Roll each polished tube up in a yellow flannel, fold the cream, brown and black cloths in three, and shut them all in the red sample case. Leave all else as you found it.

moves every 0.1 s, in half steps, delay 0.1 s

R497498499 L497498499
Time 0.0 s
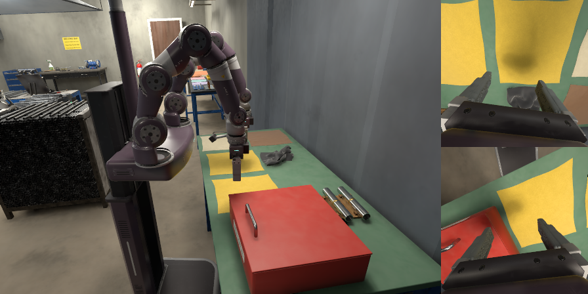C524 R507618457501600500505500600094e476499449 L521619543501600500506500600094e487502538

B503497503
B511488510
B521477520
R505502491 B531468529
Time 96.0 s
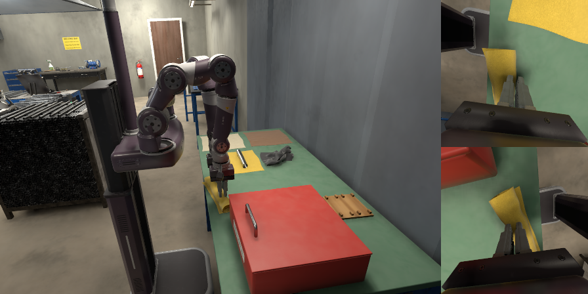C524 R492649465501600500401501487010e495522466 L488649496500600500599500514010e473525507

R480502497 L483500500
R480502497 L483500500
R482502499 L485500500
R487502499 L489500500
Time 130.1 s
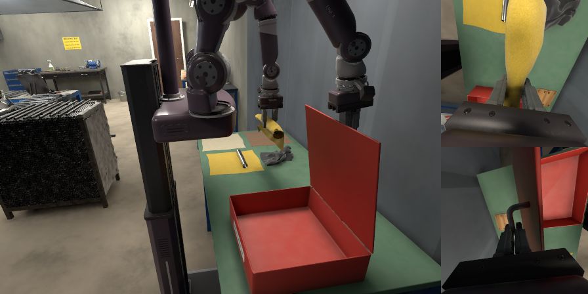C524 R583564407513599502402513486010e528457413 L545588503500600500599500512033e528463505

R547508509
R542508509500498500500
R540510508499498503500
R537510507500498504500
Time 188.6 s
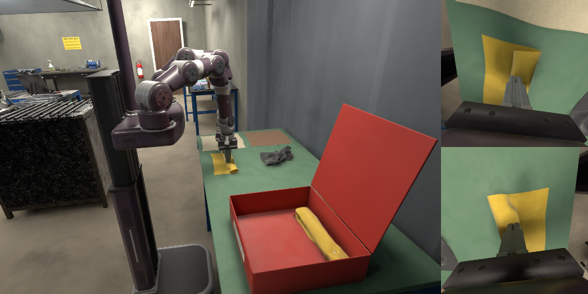C524 R500649541500600500401500486002e485525525 L496649571500600500599500513002e493522570

R488500496 L488500496
R488500496 L488500496
R488500496 L486500497
R486500497499500498500 L486500497
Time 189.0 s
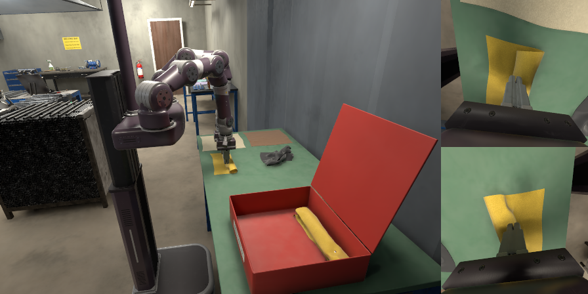C524 R498649541499600500401499486002e484525525 L494649571500600500599500513002e493522570

R488500496 L488500496
R493500499
L497500499
hold
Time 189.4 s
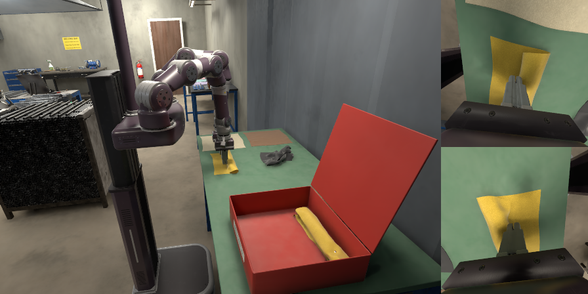C524 R496650541500600500401500486002e483525526 L492649571500600500599500513002e493523570

hold
R499482498 L501482497
R502468499 L504466499
R513468499 L513466499
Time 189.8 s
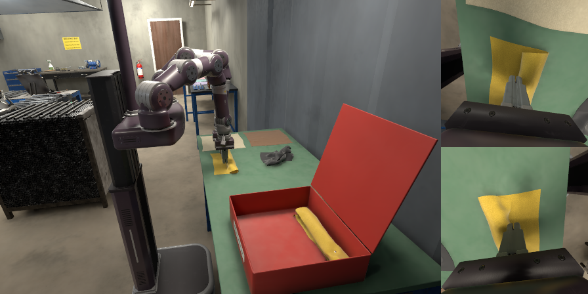C524 R496647541500600500401500486002e483524526 L492647571500600500599500513002e492522570

R522478500 L522476500
R529490502 L529490503
R529498503 L531500503
R520502501 L520502501
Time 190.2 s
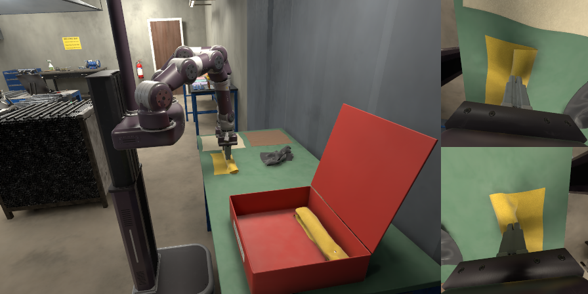C524 R501644541500600500401500486002e484521524 L497643572500600500599500513002e491517570

hold
hold
hold
R497498499
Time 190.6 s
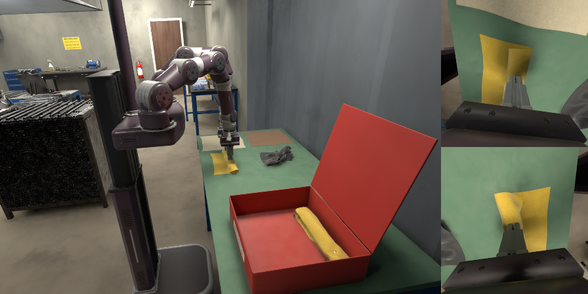C524 R503644541500600500401500486002e486522523 L499644572500600500599500513002e492517570

hold
R504500500 L504500499
R511500500 L509500501
R513500499 L513502499
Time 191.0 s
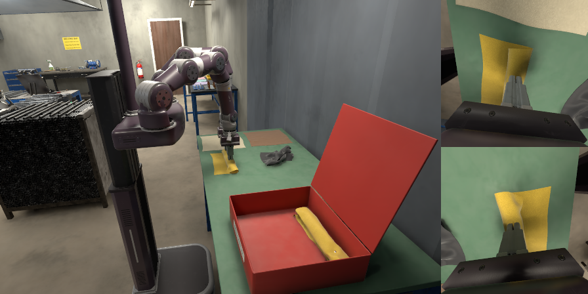C524 R504644542500600500401500486002e486522523 L500644572500600500599500513002e492517570

R513502499 L513502499
R513502499 L513500499
R511502500 L513500501
R511502500 L513502501
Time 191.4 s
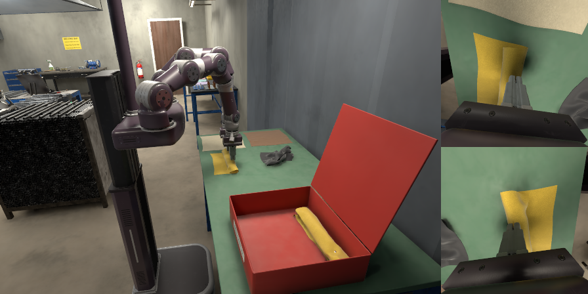C524 R507645542500600500401500486002e487523523 L503644572500600500599500513002e492518570

R511502500 L511502500
R509504501 L506504500
R504508499 L504508499
R501512497 L504510499
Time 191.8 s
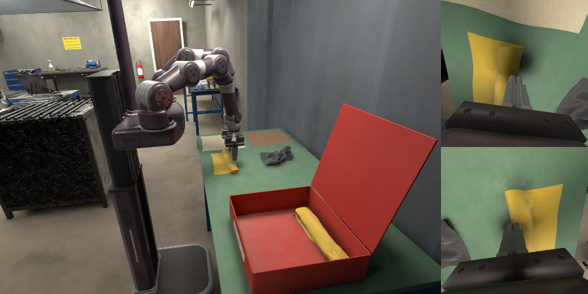C524 R509646542500600500401500486002e488525522 L505646573500600500599500513002e493520570

R502512499 L501512497
R502510499 L501510497
R499510498 L501510497
R494504496 L495504498
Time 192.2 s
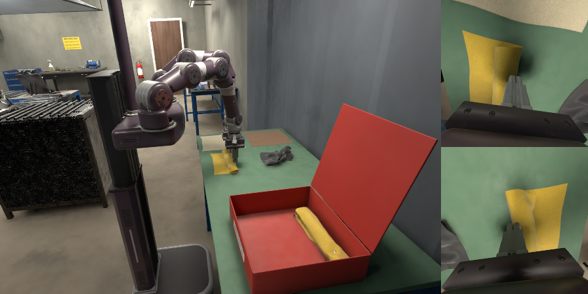C524 R510649543500600500401500486002e489528522 L506648573500600500599500513002e494522570

R488500496 L486500497
R483498496 L481496497
R481498495 L481498497
R481498495 L483498496
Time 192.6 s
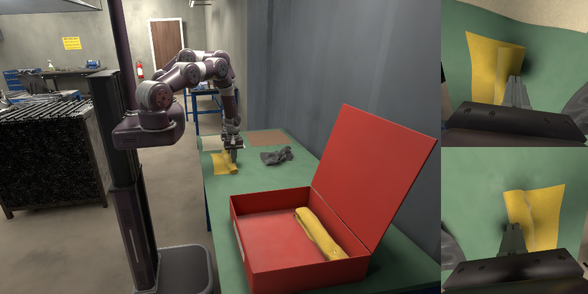C524 R507649542500600500401500486002e488528523 L503649572500600500599500513002e494523570

R483498496 L481498495
R483498496 L481498495
R481498495 L481498497
R479498496 L480498497
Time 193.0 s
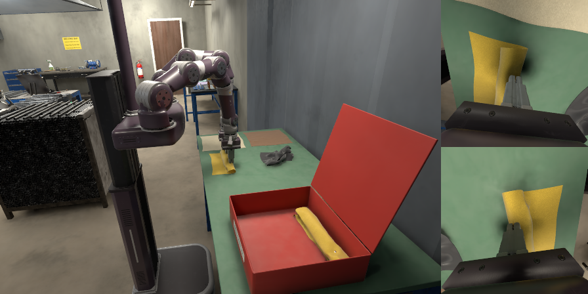C524 R504649542500600500401500486002e487527524 L500649572500600500599500513002e493522570

R479500496 L479498496
R481502495 L481500495
R481502495 L481502495
R481502495 L481502497
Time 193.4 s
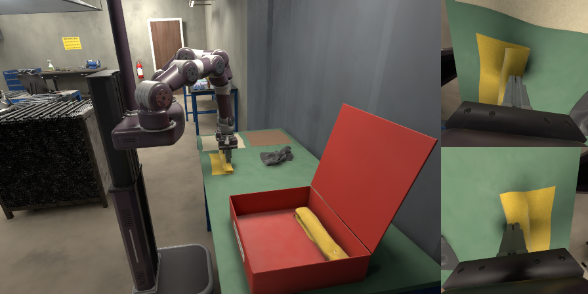C524 R500648541500600500401500486002e485525525 L496648571500600500599500513002e493522570

R481502495 L481500497
R481502495 L481500497
R480502493 L481502495
R480504493 L479502496
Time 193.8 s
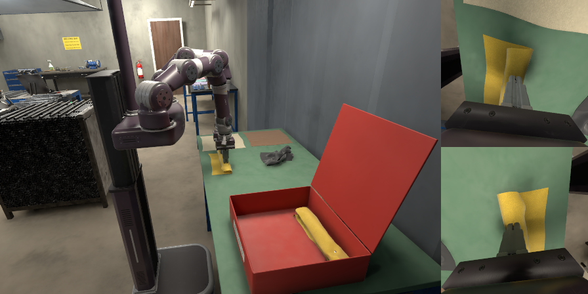C524 R497648541500600500401500486002e483524526 L493648571500600500599500513002e492522570

R481504495 L480502497
R481504495 L481502497
R481504495 L481502497
R481506495 L481504497
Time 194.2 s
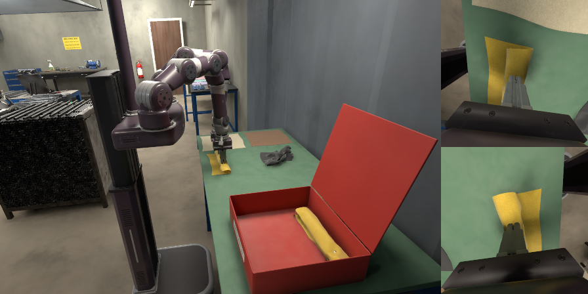C524 R493648540501600500401501487002e482524527 L489648570500600500599500513002e492522570

R483506494 L481506497
R488508496
hold
hold
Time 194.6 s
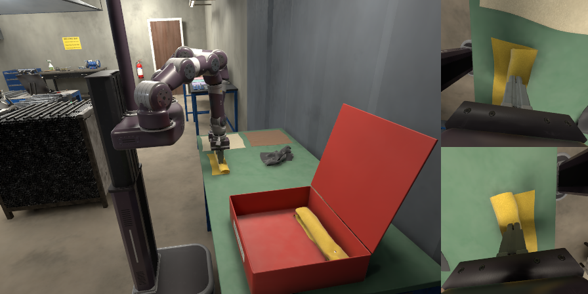C524 R490648540501600500401501486002e480523527 L486648570500600500599500513002e491522570

hold
R502492499 L502490499
R504478499 L504476500
R513472501 L516472502
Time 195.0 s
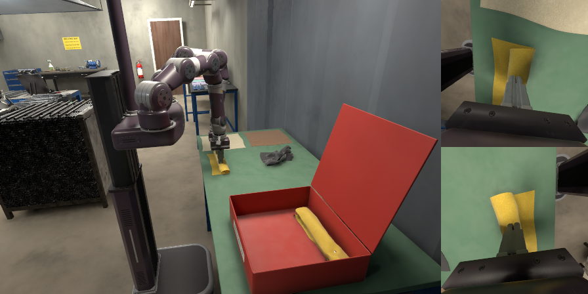C524 R491647540500600500401500486002e480523527 L487647570500600500599500513002e491521570

R522476502 L524476501
R529488503 L529488502
R531498503 L530498501
R522502500 L520502501
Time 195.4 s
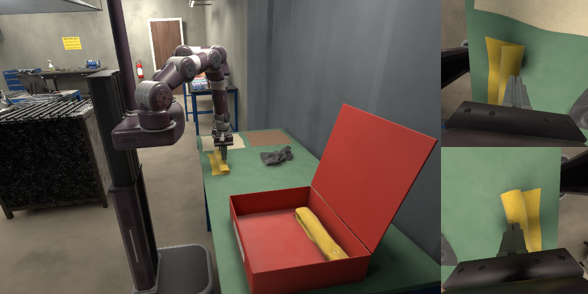C524 R496644541500600500401500486002e482520525 L492643571500600500599500513002e490517570

hold
R497498499 L499498498
hold
hold
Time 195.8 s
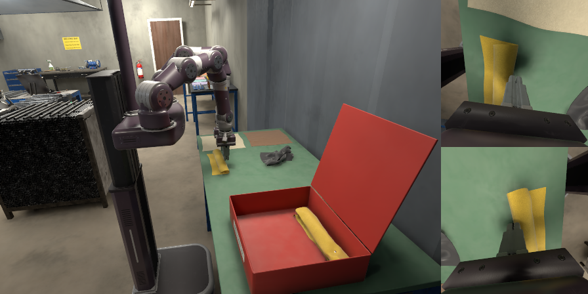C524 R498644541500600500401500486002e483521524 L494644571500600500599500513002e491517570

hold
hold
hold
hold
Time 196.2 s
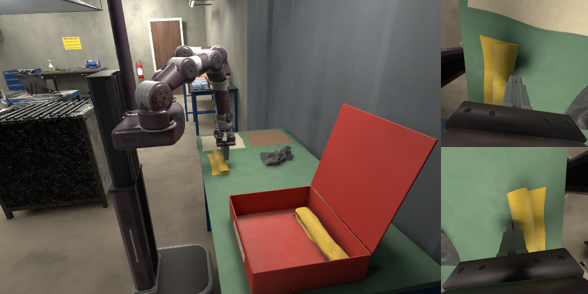C524 R498644541500600500401500486002e483520524 L494644571500600500599500513002e491517570

L497498499
hold
R492500497 L492500497
R488502496 L486502497
R485502495 L483502496
R485502495 L486502497
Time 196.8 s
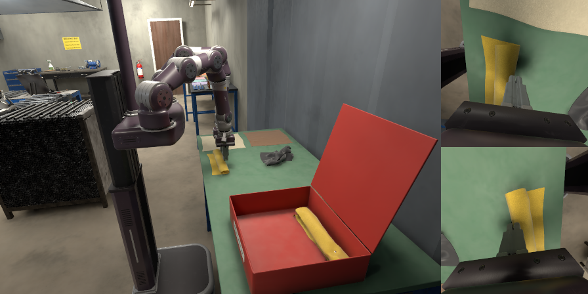C524 R497644541500600500401500486002e483521525 L493644571500600500599500513002e491517570

R486502497 L485502495
R488504498 L486502497
R493506499 L492506497
R497510497 L499510498
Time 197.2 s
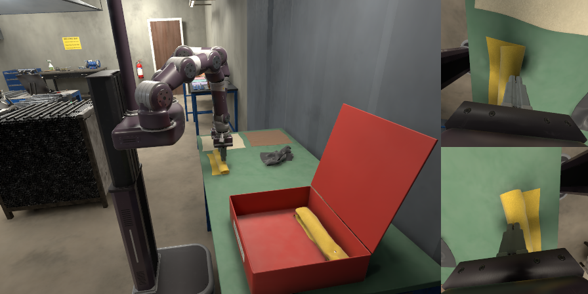C524 R494645540500600500401500486002e481521526 L490645571500600500599500513002e491518570

R501512497 L502512499
R504512499 L502510499
R502510499 L502510499
R499508496 L499508498
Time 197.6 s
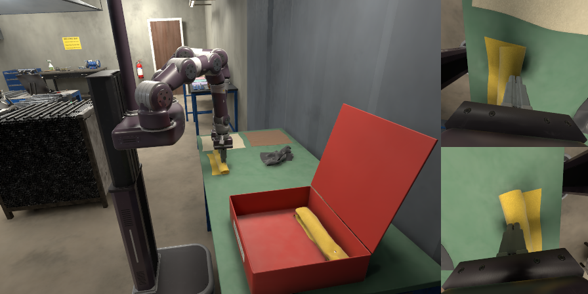C524 R494648541500600500401500486002e482523526 L490647571500600500599500513002e492521570

R492504497 L492504497
R485502495 L485500495
R483502494 L483500496
R481502495 L483500496
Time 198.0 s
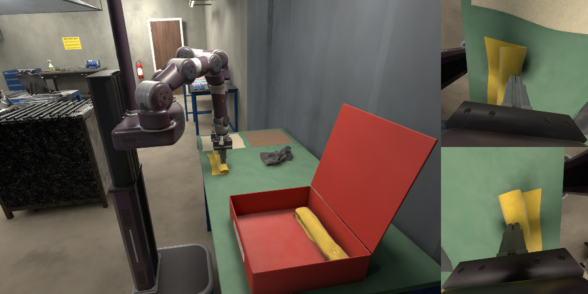C524 R493648540500600500401500486002e482524526 L489649571500600500599500513002e492522570

R481502495 L481500497
R481502495 L479500496
R481502495 L479500496
R479502496 L479500496
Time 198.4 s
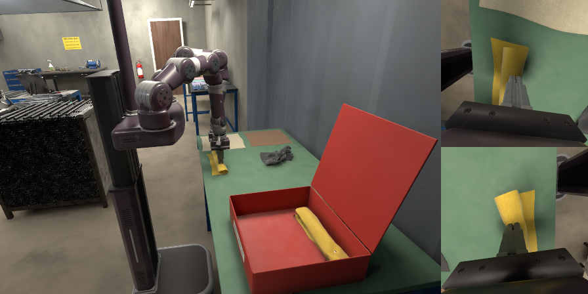C524 R490648540500600500401500486002e480523527 L486648570500600500599500513002e491522570

R479502496 L480500497
R479502496 L480500497
R481502495 L481500497
R481502495 L481500497
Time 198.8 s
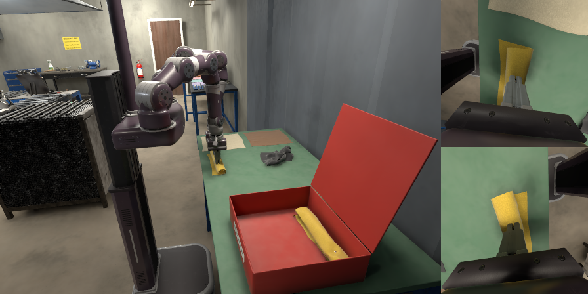C524 R486648539500600500401500486002e478523529 L482648570500600500599500513002e491522570

R481504495 L481502497
R481504495 L481504495
R483504496 L481504497
R485504495 L483504496
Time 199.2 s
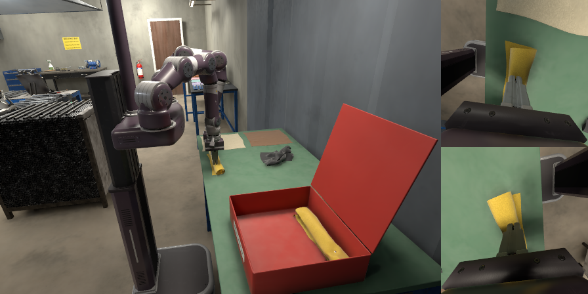C524 R483649539500600500401500486002e476523530 L479648569501600500599499513002e490523570

R490504496 L488504498
hold
hold
hold
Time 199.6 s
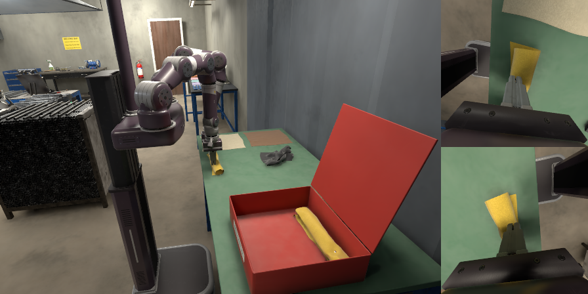C524 R481649539500600500401500486002e475523530 L477648569501600500599499513002e490523570

R499500498 L500502500
R500486500 L502488499
R502474499 L504474499
R506470500 L506470500
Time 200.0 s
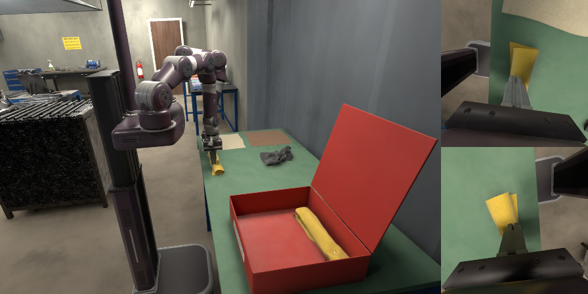C524 R481647539500600500401500486002e475522530 L477647569500600500599500513002e490522570

R510476498 L511476500
R514488499 L515488500
R515498500 L515498500
R511502500 L508502499
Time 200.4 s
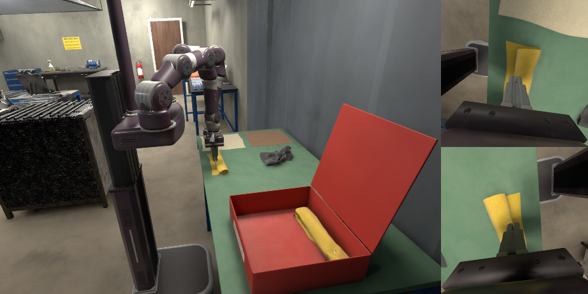C524 R484643539500600500401500486002e476518528 L480643569500600500599500513002e489517570

L504500499
hold
hold
hold
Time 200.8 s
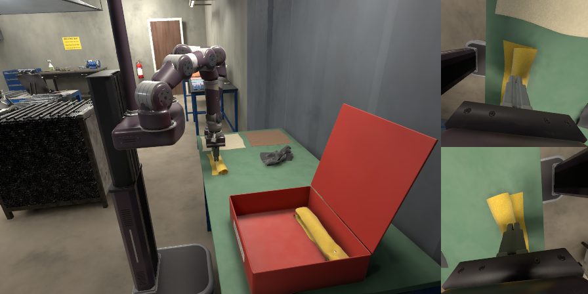C524 R485644539500600500401500486002e476518528 L481643569500600500599500513002e489517570

hold
R505494507499500503540 L505486524500500500540
R507486517499500507540 L510474552500500500540
R506484521500500511540 L513468566500500500540
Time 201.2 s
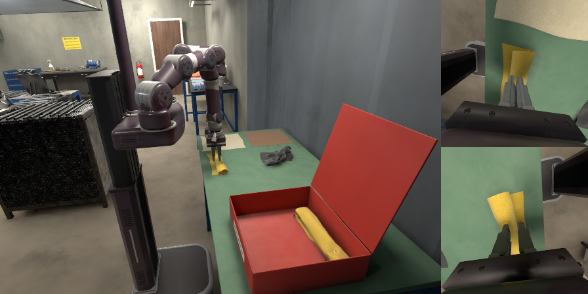C524 R486643540499600499401499486035e477518528 L482642573500600500599500513022e489516572

R506486519500500511524 L513468564500500500510
R505494524498500512500 L517466560
R503502529499500513500 L521466558
R503506533500498515500 L525468557
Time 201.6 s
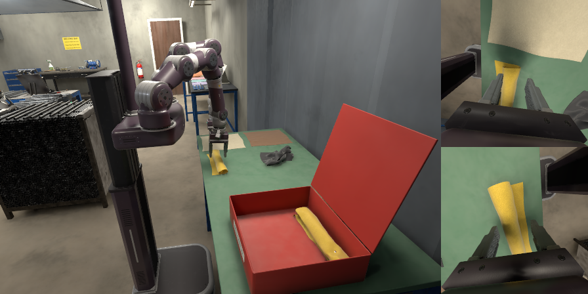C524 R487641545490600498401490486067e478518527 L485635587500600499599500513047e483509584

R503508533500498515500 L525468557
R503508533499498513500 L525466557
R502508532501498513500 L524466555
R499514520501498508500 L516472541
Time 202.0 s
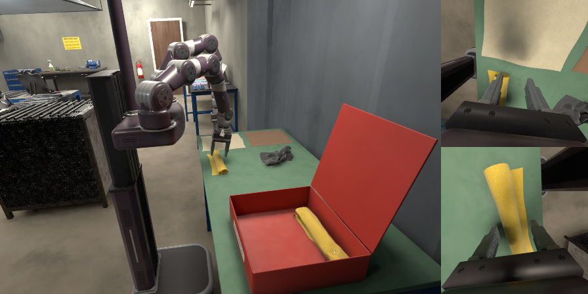C524 R488643553480598497403480485067e480524528 L490628599500600500599500513047e479504591

R496520506 L508478525
R493522499 L509480518
R495520498 L509480516
R495520498 L507482517
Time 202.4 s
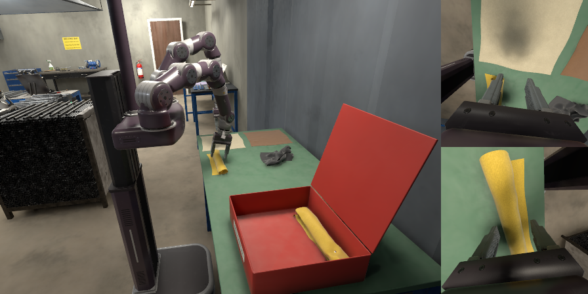C524 R487647555477597497404477484067e481530530 L493624605500600500599500513047e476500593

R495522498 L507482519
R496522500 L509480518
R495520498 L508482514
R497512499 L504488509
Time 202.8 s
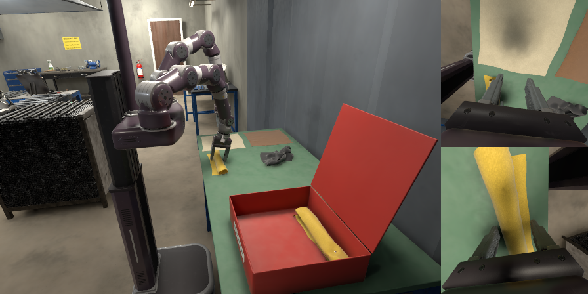C524 R487652555477597497404477484067e481534530 L495620609500600500599500513047e474498594

hold
hold
L499498496
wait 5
R497502497500500500478
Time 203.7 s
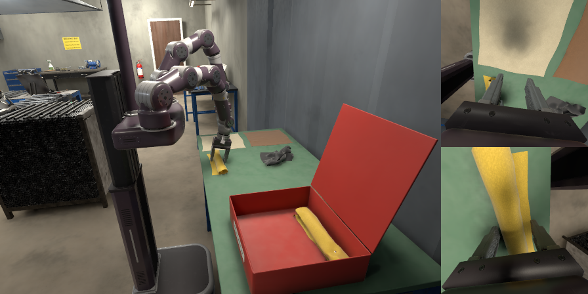C524 R487653555478597497404477484067e480536531 L495619610500600500599500513047e474498594

R497504497
R499506498
R499506498
R499504498
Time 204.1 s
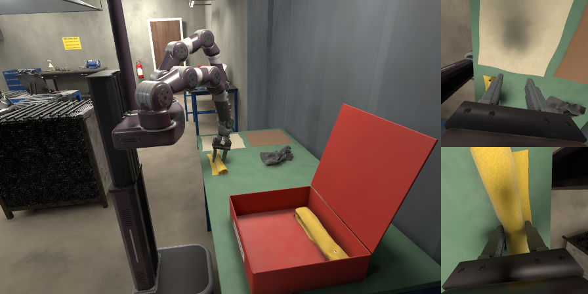C524 R487655555477597497404477484044e481537531 L495619610500600500599500513047e474498594

hold
hold
R497504499500500500460
R497504499500500500460
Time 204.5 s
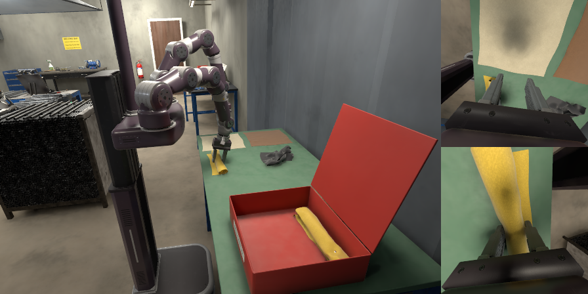C524 R487655555478597497404478484044e481537531 L495619610500600500599500513047e474498595

R497502497500500500490
R499502496500500500490
R499502496500500500490
hold
L499498496
hold
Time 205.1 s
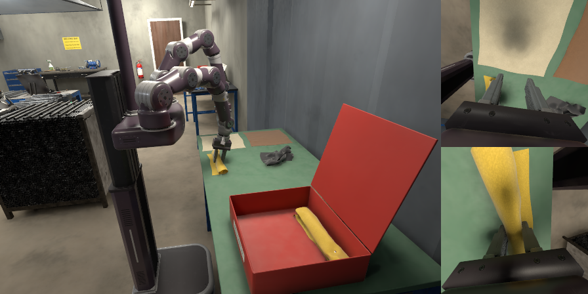C524 R487655555478597497404478484032e481537531 L495619610500600500599500513047e474498595

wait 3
R499500496
R499496498
R499494498
R501492497
R501490497
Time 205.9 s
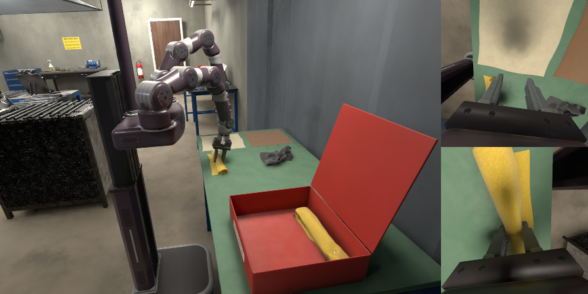C524 R487654555478597497404478484032e480537531 L495620610500600500599500513047e474498594

R502488499
R505484496
R508480493501500497500
R510476492500502496500
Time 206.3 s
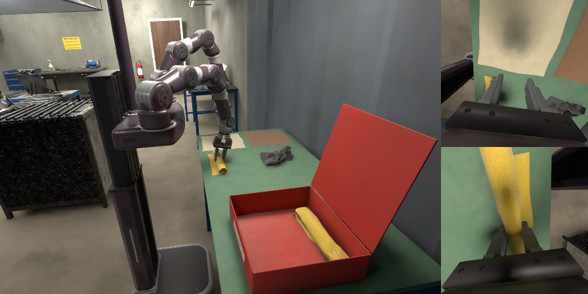C524 R488652554478598497404478484032e481535530 L495619610500600500599500513047e474498594

R510474492500502494500
R510474492500500496500
R510476492500500496500
R506484493
